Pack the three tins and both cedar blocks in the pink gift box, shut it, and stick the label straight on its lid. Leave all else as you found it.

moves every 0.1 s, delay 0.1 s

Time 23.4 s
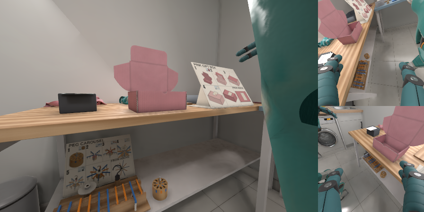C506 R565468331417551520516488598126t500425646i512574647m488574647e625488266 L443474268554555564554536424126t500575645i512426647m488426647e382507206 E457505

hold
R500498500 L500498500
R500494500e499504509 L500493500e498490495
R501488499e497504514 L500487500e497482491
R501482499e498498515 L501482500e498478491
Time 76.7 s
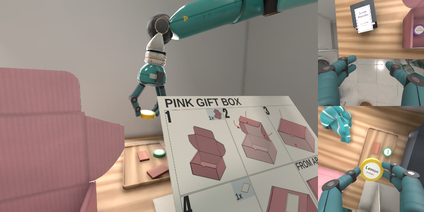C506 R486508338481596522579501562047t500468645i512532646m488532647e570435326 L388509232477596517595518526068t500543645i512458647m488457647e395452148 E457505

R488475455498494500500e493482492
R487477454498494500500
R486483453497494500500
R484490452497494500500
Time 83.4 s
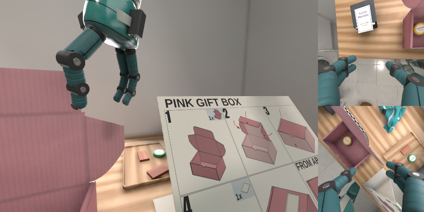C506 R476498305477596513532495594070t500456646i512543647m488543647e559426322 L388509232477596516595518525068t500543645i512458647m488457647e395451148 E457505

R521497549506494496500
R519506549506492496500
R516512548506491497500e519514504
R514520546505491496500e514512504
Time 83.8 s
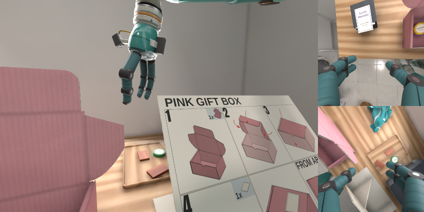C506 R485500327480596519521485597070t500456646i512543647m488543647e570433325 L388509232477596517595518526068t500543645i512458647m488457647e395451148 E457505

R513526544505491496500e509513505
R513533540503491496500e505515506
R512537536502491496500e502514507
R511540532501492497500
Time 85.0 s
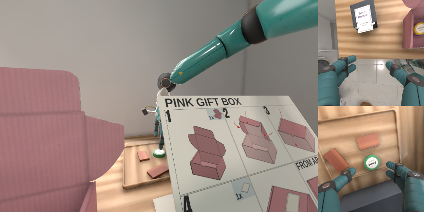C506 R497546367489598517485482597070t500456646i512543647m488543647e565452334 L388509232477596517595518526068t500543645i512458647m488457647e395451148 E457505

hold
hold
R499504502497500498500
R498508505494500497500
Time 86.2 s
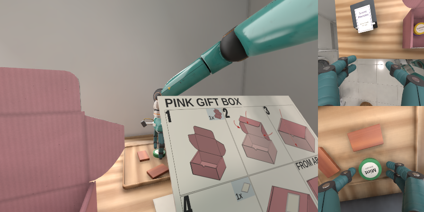C506 R496559369496600499484500599070t500456646i512543647m488543647e554463337 L388509231477596517595518526068t500543645i512458647m488457647e395451148 E457505

R500504500
hold
hold
hold
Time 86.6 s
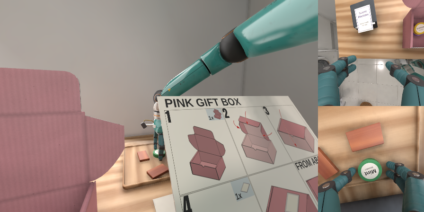C506 R496560370496600500484499599069t500456646i512543647m488542646e554463337 L388509231477596517595518526068t500543645i512458647m488457647e395451148 E457505

R500501500t500504500i500496500m500496501
R500500500t500512500i500488500m500488501
Rt500512500i500488500m500488500
Rt500512500i500488500m500488500
Rt500505500i500495500m500489500
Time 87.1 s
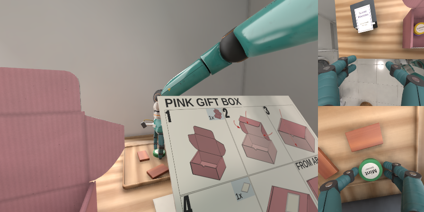C506 R496559370496600500484499599050t500466646i512533647m488534647e554463337 L388509231477596516595518526068t500543645i512458647m488457647e395451148 E457505

R500501499t500502500i500499500m500499500
Rt500505498i500496499m500497499
Rt500509497i500494498m500495498
Rt500510497i500492498m500493498
Rt500509498
R500500500
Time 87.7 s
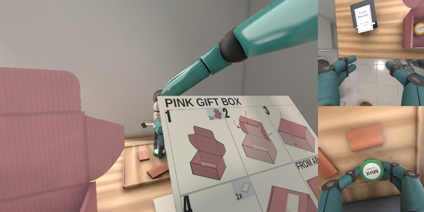C506 R496559370496600500484500599047t500468645i512532646m488533646e554463337 L388509231477596517595518526068t500543645i512458647m488457647e395451148 E457505

R500495500
R500488499
R501480498504500502500e510484497
R502474495508500503500e517476494
R501464488511501504500
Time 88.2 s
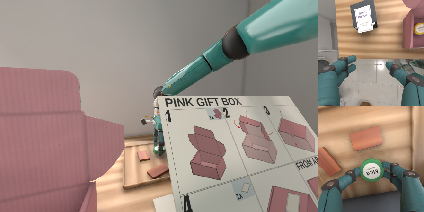C506 R496553369494600504484495599047t500468645i512532646m488533646e558456336 L388509231477596517595518526068t500543645i512458647m488457647e395451148 E457505

R501457481511501505500
R499455475508500504500
R496455470505500503500
R494456467502501502500
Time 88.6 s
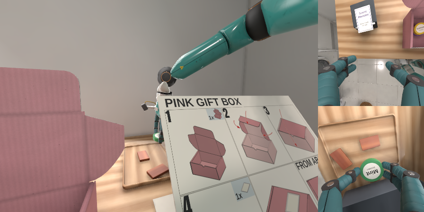C506 R496534360487597519485480597047t500468645i512532646m488533646e571446331 L388509231477596517595518526068t500543645i512458647m488457647e395451148 E457505

R494457466501501502500e512482490
R493458466501502502500
R492459464500503502500
R490463462498506502500
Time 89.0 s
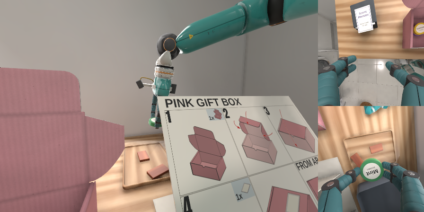C506 R493515345484596522489476596047t500468645i512532646m488533646e575439326 L388509231477596517595518526068t500543645i512458647m488457647e395452148 E457505

R487466460497509503500
R484471457496511504500e489482494
R482476455494514505500e484481494
R479483453493515505500e478482495
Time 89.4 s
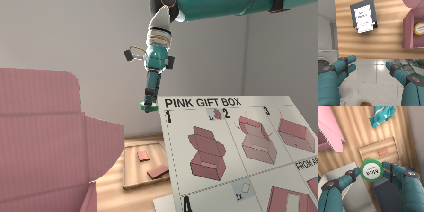C506 R488501327481596520505480598047t500468645i512532646m488533646e571432324 L388510231477596516595518526068t500543645i512458647m488457647e395451148 E457505

R477491453493515505500e472484496
R475500453493513504500e467485496
R474507453493510504500e463486495
R475517455494508503500e459489495
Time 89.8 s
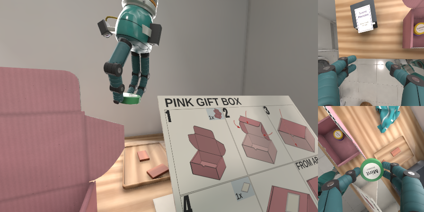C506 R477498306478597515526491596047t500468645i512532646m488533646e557425322 L388509231477596516595518526068t500543645i512458647m488457647e395451148 E457505

R474520457494506503500e455492493
R473524460494505503500
R471527462495505503500
R468528467496505502500
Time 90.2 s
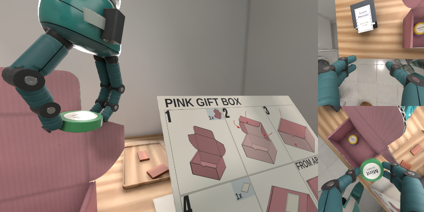C506 R466508287476597509535500594047t500468645i512532646m488533646e535423318 L388509231477596516595518526068t500543645i512458647m488457647e395451148 E457505

R465529472496506502500
R461530480497506502500e449515486
R458531487497507501500e452518485
R457530493498507500500
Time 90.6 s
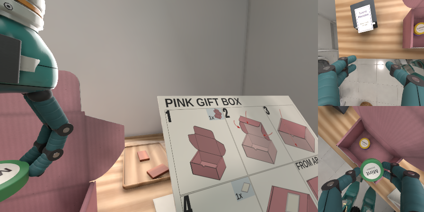C506 R450521275474596507543505590047t500468645i512532646m488533646e512429312 L388509231477596516595518526068t500543645i512458647m488457647e395451148 E457505

R460527497499506500500
R469520499499505501500
R480513501499503501500
R490506501
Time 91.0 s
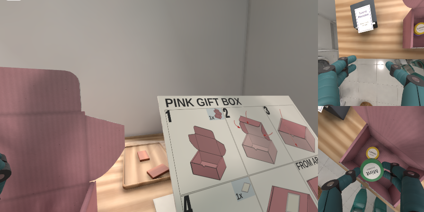C506 R434532273475597506551507586047t500468645i512532646m488533646e500438308 L388509231477596516595518526068t500543645i512458647m488457647e395451148 E457505

hold
hold
hold
R497507503501501498500
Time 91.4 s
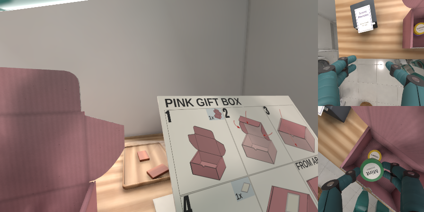C506 R433533273475597506551508586047t500468645i512532646m488533646e500439308 L388509231477596517595518526068t500543645i512458647m488457647e395451148 E457505

R493515506501501495500
R490522507501500494500
R489525508501500494500
R490525507500500495500
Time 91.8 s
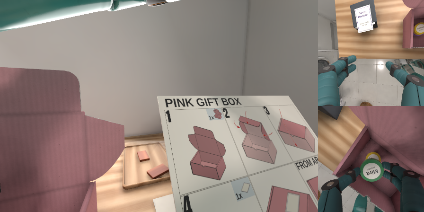C506 R429542276483598508552502585047t500468645i512532646m488533646e494447306 L388509231477596516595518526068t500543645i512458647m488457647e395451148 E457505

R493522505500500497500
R495519503
R497516502
R499512501500500500500
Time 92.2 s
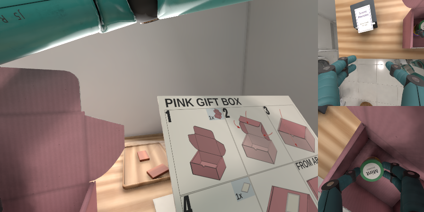C506 R427551278486599508552500585047t500468645i512532646m488533646e490454305 L388509231477596517595518526068t500543645i512458647m488457647e395451148 E457505

R500508500
R500504500
hold
hold
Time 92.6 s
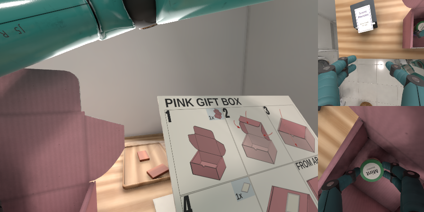C506 R426553278486599508552500585047t500468645i512532646m488533646e490456305 L388509231477596517595518526068t500543645i512458647m488457647e395451148 E457505

Rt500506499i500494499m500495500
Rt500502500i500498500m500498500
Rt500499500i500501500m500501500
Rt500498500i500502500m500502500
Rt500497500i500503500m500503500
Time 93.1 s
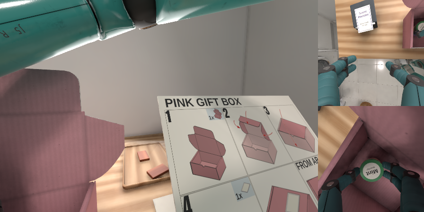C506 R426553278486599508552500585050t500466645i512533647m488534646e490456305 L388509231477596517595518526068t500543645i512458647m488457647e395451148 E457505

Rt500496500i500504500m500504500
Rt500491500i500509500m500508500
Rt500492500
hold
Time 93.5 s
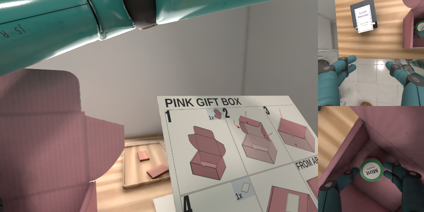C506 R426553278486599508552500585062t500460645i512539647m488540646e490456305 L388509231477596517595518526068t500543645i512458647m488457647e395451148 E457505

hold
hold
hold
R500492500e500492497
R500484500e502487498
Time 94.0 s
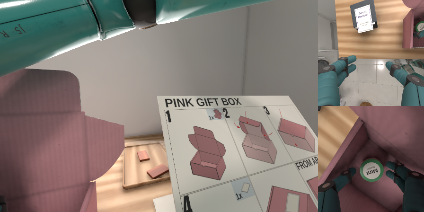C506 R426551278486599508552500585069t500457645i512543647m488543646e490454304 L388509231477596517595518526068t500543645i512458647m488457647e395451148 E457505

R502476498500500501500
R505473496500500502500
R509470493500500505500
R513473490499500507500
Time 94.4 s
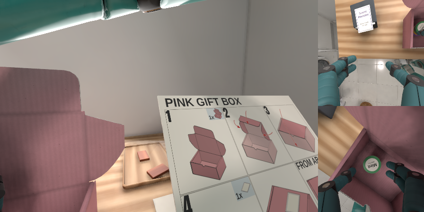C506 R429540276482598508552503585069t500456645i512543647m488543646e494445306 L388509231477596517595518526068t500543645i512458647m488457647e395451148 E457505

R511479491499500506500
R508486494499500504500
R504493497
hold
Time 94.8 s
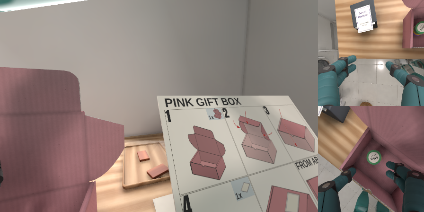C506 R432533273475597507552507585069t500456645i512543647m488543646e499439307 L388509231477596517595518526068t500543645i512458647m488457647e395451148 E457505

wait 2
Rt500498501i500502501m500502501
Rt500490502i500509501m500509502
Rt500481502i500520501m500517502
Rt500474500i500525500m500526500
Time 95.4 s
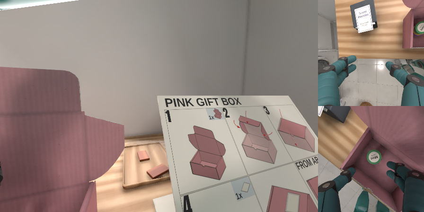C506 R432533273476597507552507585081t500450647i512548648m488548648e499439307 L388509231477596517595518526068t500543645i512458647m488457647e395451148 E457505

Rt500482499i500518499m500518499
Rt500490498i500512498m500514498
Rt500495499
Rt500496499
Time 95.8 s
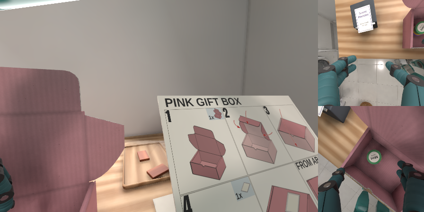C506 R432533273476597507552507585126t500428646i512572647m488572647e499439307 L388509231477596517595518526068t500543645i512458647m488457647e395451148 E457505

hold
R503495500500500501500t500511500i500491500m500491500
R510488500t500512500i500488500m500487500
R519479501499501501500t500510499i500489499
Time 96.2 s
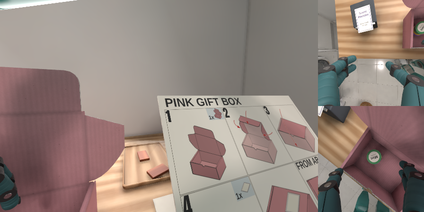C506 R433531273475597507552508585119t500432647i512568647m488569647e501437308 L388509231477596517595518526068t500543645i512458647m488457647e395451148 E457505

R527470501499502501500t500507499i500489499m500490499
R532463503499503501500t500506500i500488500m500489500e536471507
R536462506499503500500t500506500i500487500m500488500
R536464512500503500500t500506500i500487498m500488500
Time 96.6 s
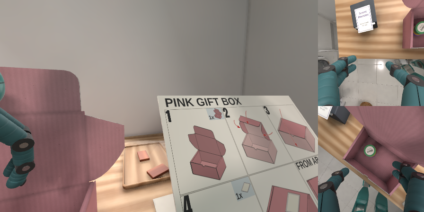C506 R445517274473596506554510583095t500442646i512553646m488554647e517425312 L388509231477596517595518526068t500543645i512458647m488457647e395451148 E457505

R535466519500503500500t500507500i500488493m500488496
R535470526500504499500t500508500i500489490m500488491
R533476532501504498500t500509499i500495493m500494493e549494509
R530479537502504498500t500509495i500496493m500496493
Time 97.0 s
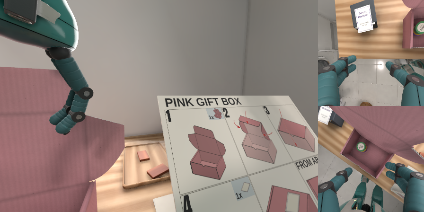C506 R461503284473596508559510580070t500450646i512536638m488538641e539421317 L388509231477596517595518526068t500543645i512458647m488457647e395451148 E457505

R529482541503505498500t500509492m500496494
R528485543503505498500t500507492m500497495
R528487544503505497500t500505493
R526493544502507498500t500503495e535509503
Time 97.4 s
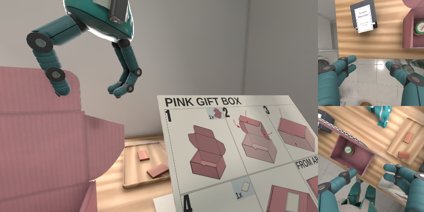C506 R474495302476596513564506576055t500462637i512534633m488534634e558424321 L388509231477596517595518526068t500543645i512458647m488457647e395451148 E457505

R523501543502511499500t500503498i500499500m500499500
R518512540501514500500t500504502i500496499m500496499
R513523535500516501500t500500499i500501500m500501500
R508531531499517502500t500500497i500501500m500501500
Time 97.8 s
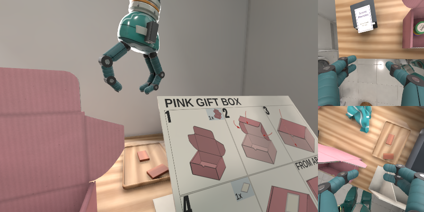C506 R483498321479596518577504564049t500466635i512532633m488532633e568430323 L388509231477596517595518526068t500543645i512458647m488457647e395451148 E457505

R504538529499517502500t500499497
R501542530499515502500e492513509
R499543531499511501500e488511509
R498542532499508500500
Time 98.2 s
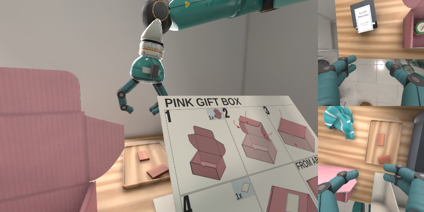C506 R484515335481596520589508544051t500465632i512533633m488534633e565436327 L388509231477596517595518526068t500543645i512458647m488457647e395451148 E457505

R496541533499505499500
R495540534499503498500
R495541534499501498500
R495539533499500499500
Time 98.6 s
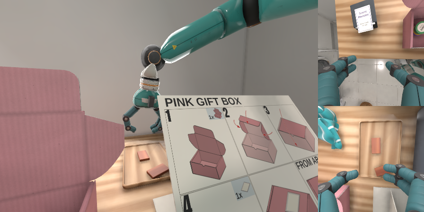C506 R482533349485597519593507537051t500465632i512533633m488534633e556444332 L388509231477596517595518526068t500543645i512458647m488457647e395451148 E457505

R495537532499500499500e478521508
R496531527500500499500
R497522519501500499500
R498512511
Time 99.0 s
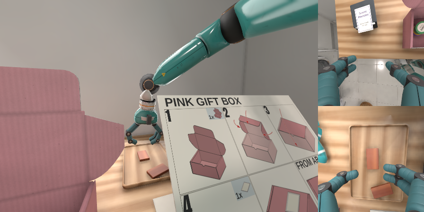C506 R480548362487598518593505537051t500465632i512533633m488534633e549453335 L388509231477596516595518526068t500543645i512458647m488457647e395451148 E457505

R499504504500500500500
hold
hold
hold
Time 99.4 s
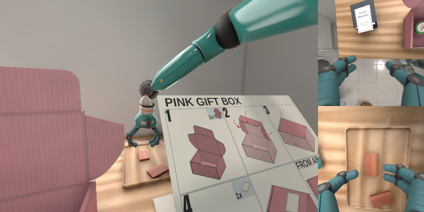C506 R480550364488598518593505537051t500465632i512533633m488534633e548454335 L388509231477596517595518526068t500543645i512458647m488457647e395451148 E457505

R500503502498500498500
R499507503495500496500
R497510504492500494500
R496512504491500493500
